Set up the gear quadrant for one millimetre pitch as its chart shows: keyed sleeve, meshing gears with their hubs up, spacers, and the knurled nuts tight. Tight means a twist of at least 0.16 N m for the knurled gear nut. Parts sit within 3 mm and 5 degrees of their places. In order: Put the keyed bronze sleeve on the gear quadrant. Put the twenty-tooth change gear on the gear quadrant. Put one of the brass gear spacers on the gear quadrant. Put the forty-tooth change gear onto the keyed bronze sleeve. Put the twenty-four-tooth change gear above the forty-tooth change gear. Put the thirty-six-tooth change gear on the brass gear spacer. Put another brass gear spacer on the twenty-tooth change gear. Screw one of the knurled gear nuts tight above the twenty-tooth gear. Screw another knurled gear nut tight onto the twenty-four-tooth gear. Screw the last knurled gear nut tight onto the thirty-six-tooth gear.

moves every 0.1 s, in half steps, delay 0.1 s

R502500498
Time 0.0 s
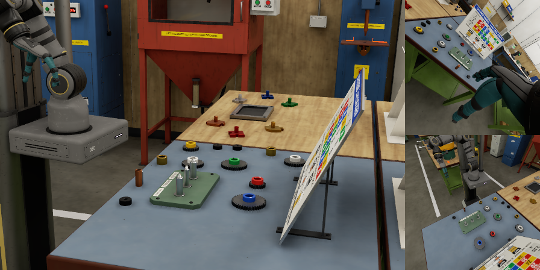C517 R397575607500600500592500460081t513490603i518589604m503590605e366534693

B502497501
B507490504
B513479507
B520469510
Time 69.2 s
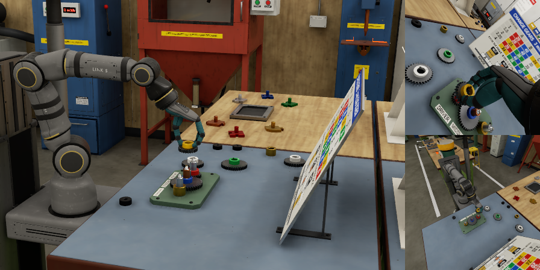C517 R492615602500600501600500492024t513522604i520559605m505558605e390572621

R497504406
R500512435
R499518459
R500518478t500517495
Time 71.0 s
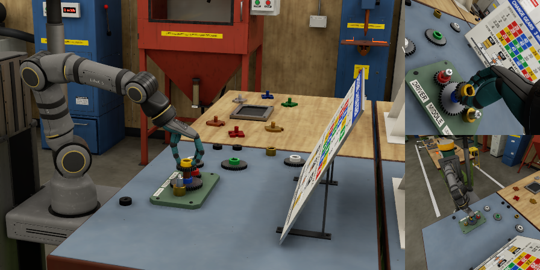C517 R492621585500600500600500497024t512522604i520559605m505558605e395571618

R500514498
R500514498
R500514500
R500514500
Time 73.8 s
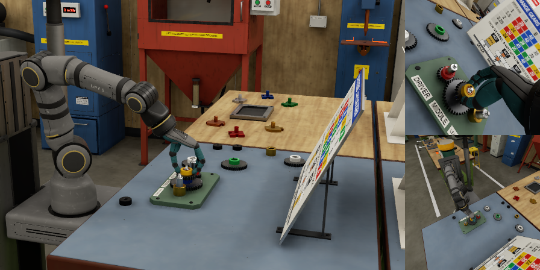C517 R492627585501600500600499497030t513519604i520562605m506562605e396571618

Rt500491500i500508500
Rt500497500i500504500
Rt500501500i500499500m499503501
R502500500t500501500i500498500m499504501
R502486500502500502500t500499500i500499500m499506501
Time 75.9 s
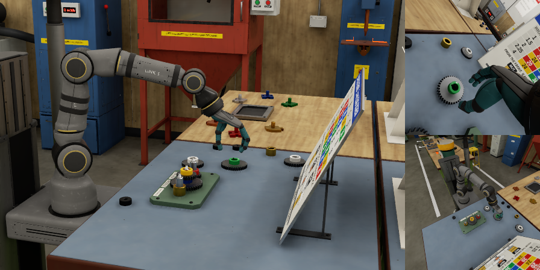C517 R523625626499600500599501490046t513510604i520568605m506569605e419569629

hold
hold
hold
R502502500
R508508510
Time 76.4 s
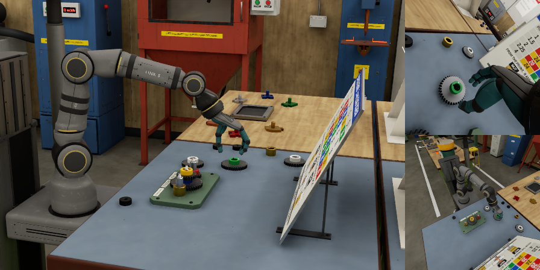C517 R523627627500600500599500490046t513510604i520568605m506569605e419569629

R514518523t500503500i500498500m500497500
R516532525t500507500i500497500
R514542523t500503500i500498500m500498500
R508542514t500508500i500496500m500496499
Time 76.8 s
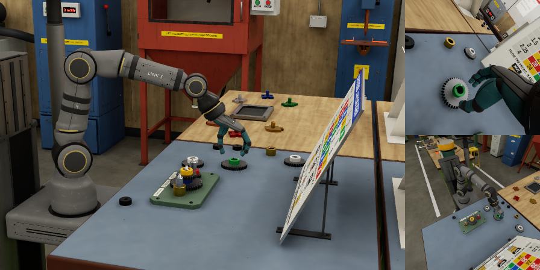C517 R524629629500600500599500490042t513512604i520567605m506567605e421569630

R505534507t500499500i501500500m499500500
R502522500m500501500
Ri500501500m500502500
hold
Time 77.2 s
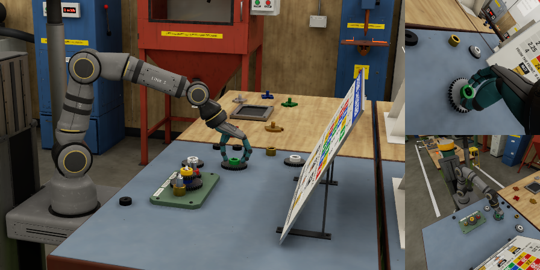C517 R525635631500600500599500490038t513515604i520565605m505565605e423570631

Rt500502500i500497500m500497500
Rt500508500i500492500m500491500
Rt500511500i500488500m500489500
Rt500511500i500489500m500489500
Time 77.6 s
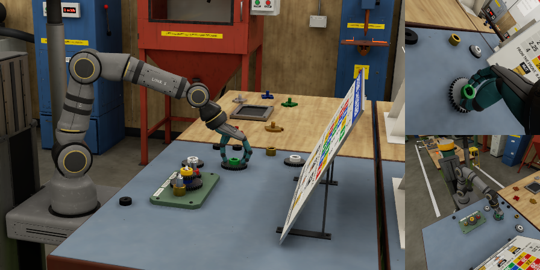C517 R525636631500600500599500490035t513516604i520563605m505563605e423570631

Rt500505499i499498499m500499499
Rt501515496i499495498m500495497
Rt503525491i498490496m499491495
Rm499490496
Rt501518495i499490498m500491498
Rt501517495i499491498
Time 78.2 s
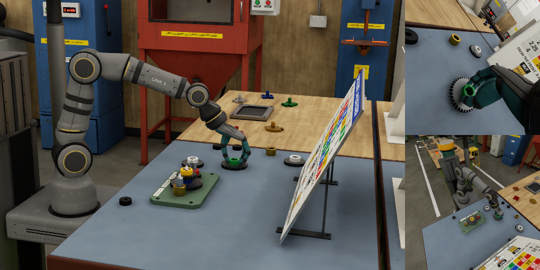C517 R525636631500600500599500490024t513522604i520558605m505558605e423570631

hold
R500500500
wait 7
R498482500
R498460500
R497428495500504498500t501519494m499490496
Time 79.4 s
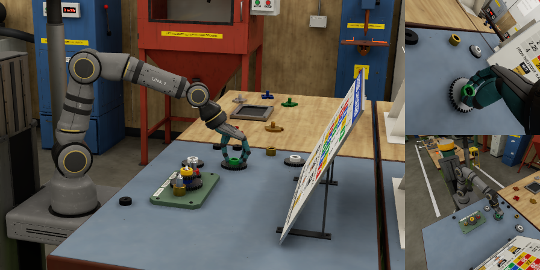C517 R525635631500600500599500490024t513522604i520558605m506558605e423570631

R491404484500508500500t501521493i498489497m499489495
R470400452500512500500t502524492i498488497m499487495
R449412415500516500500t502525491i498487496
R428432383500518500500
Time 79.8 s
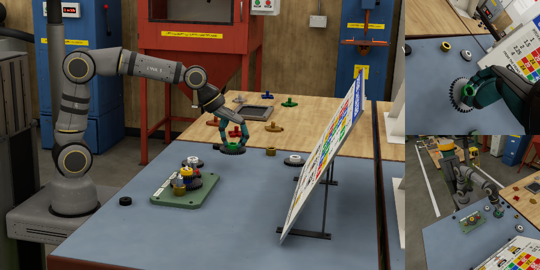C517 R523621628500600500599500486024t513522604i520557605m505558605e419569629

R415452364500520500500
R411466357500522500500e425502466
R409472355500524500500
R409474353500524502500
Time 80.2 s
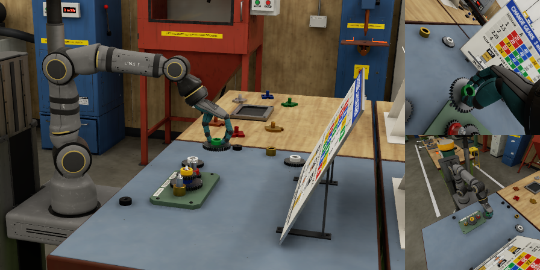C517 R510613607501600500597499475023t513522604i520557605m505558605e408568624

R409478355500522502500
R411480357500520502500
R417488369500518500500
R434508394500514500500
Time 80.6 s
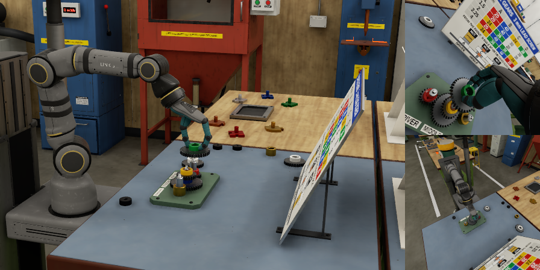C517 R496610584500600500593500463023t512522604i520557605m505558605e399569621

R453528424500512500500
R473540456
R488540477
R496532491
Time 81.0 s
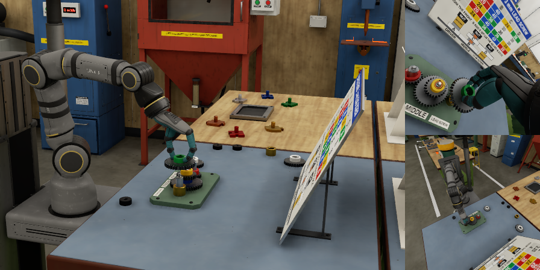C517 R488614572500600501591500458023t512522604i520557605m505558605e396570620

R498522498
R500512500
hold
hold
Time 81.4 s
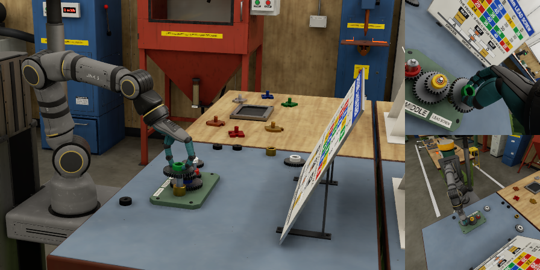C517 R488618571500600500590500457023t512522604i520557605m505558605e396570620

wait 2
R502502498
R502504498
R502508498
R502508500
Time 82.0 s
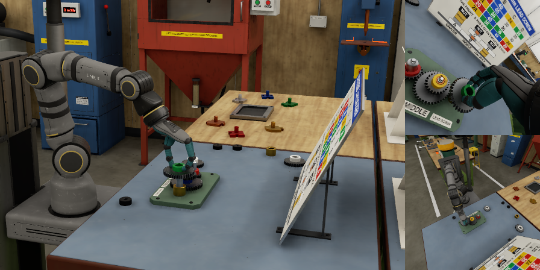C517 R488619571500600500590500457023t512522604i520557605m505558605e396570620

R502510500
R502512500
R500512500
R500512500
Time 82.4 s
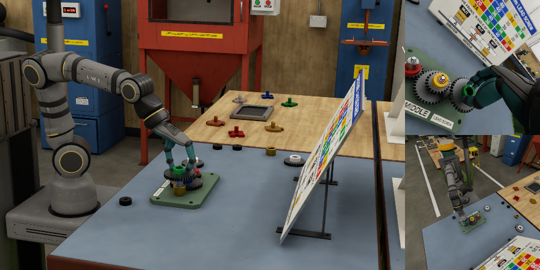C517 R488621571500600500590500457023t512522604i520557605m505558605e396570620

R500510498
R500510498
R500512500
R500512500
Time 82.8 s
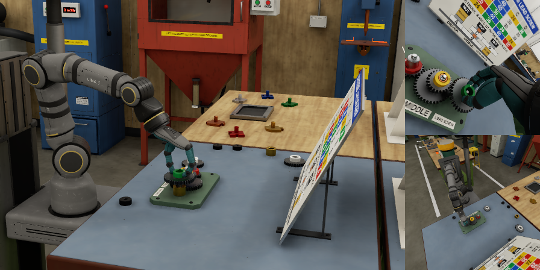C517 R488623571500600500590500457023t512522604i520557605m505558605e396570620

R500512500
R500510498
R500510498
R500512500
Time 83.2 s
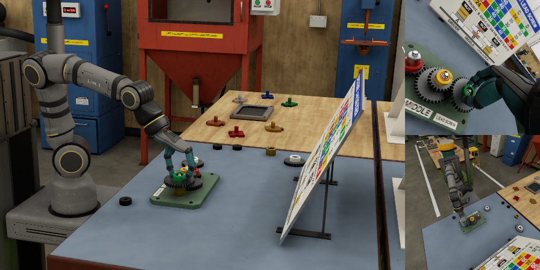C517 R488625571500600500590500457023t512522604i520557605m505558605e396570620

R500510500
R500508498
R500504498
hold
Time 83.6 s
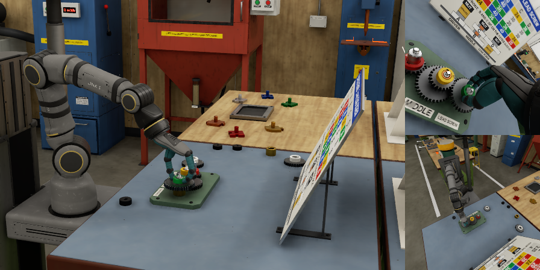C517 R488627571500600500590500457023t512522604i520557605m505558605e397570620

hold
R500498498
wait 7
Rt502524492i499489497m500488495
R500502498t500512497i499495499m500494498
R500504500t500499500i499500500m499500500
Ri500501500m500501500
R500504500t500499500i500502500m500502500
Rt500498500i500502500m500502500
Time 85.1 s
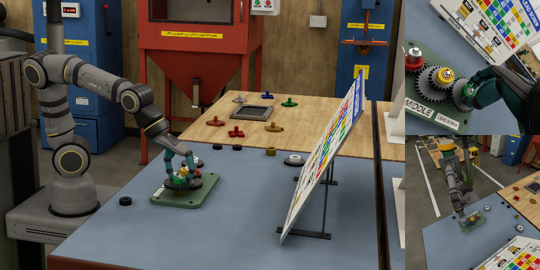C517 R488627571501600500590500457027t512520604i520559605m505559605e397570620

Rt500497500i500503500m500503500
Rt500490500i500508500m500508500
Rt500490500i500510500m500509500
Rt501490500i500510500m501509500
Rt501493500m501506500
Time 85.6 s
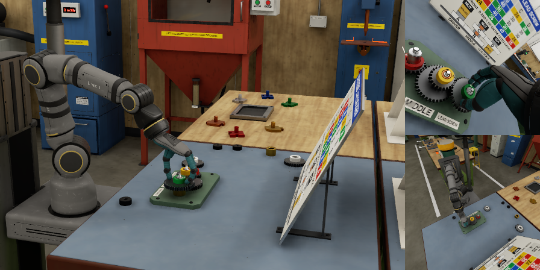C517 R488627571501600500590500457042t512513604i520567605m505567605e397570620

hold
R502502500i500501500
R502488500500500502500i500500499
R502466500t500503500i500499500
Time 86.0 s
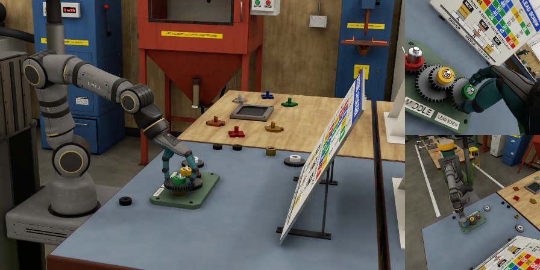C517 R488627571501600500590500457051t513508604i520571605m506570605e397570620

R516446515500498502500t500511500i500496500m499496500
R533434539500494502500t500518498i499492500m499492499
R558444570500488502500t499500500i500499500m500498500
R579464598500486500500
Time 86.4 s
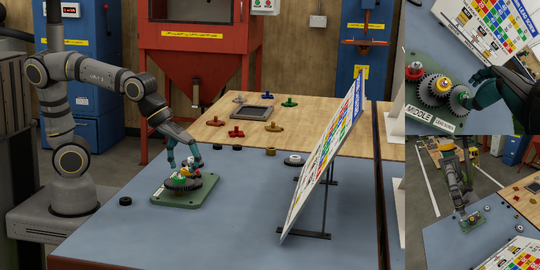C517 R491619575500600500591500459034t513519604i519566605m505566605e397570621

R595486615500484500500
R601498624500482500500
R603506627500480500500
R602510629500478498500
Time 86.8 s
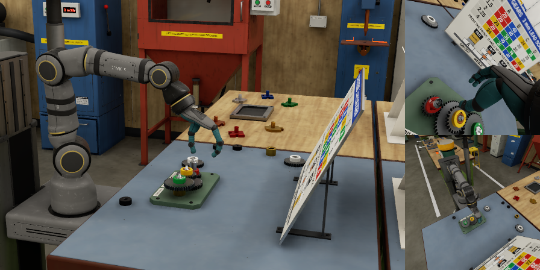C517 R505616592499600499594501467045t512511604i520568605m506569605e404569623

R600510628502478498500
R601510626502478498500
R601510626502478500500
R603512627500478500500
